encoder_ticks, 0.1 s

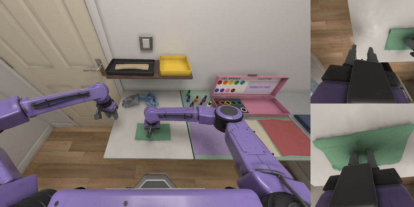R joints 78 15 77 91 -76 -89 105, 440 17 14, 1 0 -100, 1 -100 0, 28. L joints 115 57 56 110 -56 -87 59, 476 260 141, 0 0 -100, -25 -97 0, 36. Torso joints 748. Base. Head 0 50. Camera 127 0 679, 64 0 -77, 0 -100 0
2937,2215,2927,3081,1180,1034,3243,28,3352,2700,2682,3300,1406,1053,2715,36,748,0,0,2048,2047,2616

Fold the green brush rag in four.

2936,2215,2926,3081,1179,1035,3243,28,3352,2699,2682,3299,1406,1053,2715,36,747,0,0,2048,2047,2616
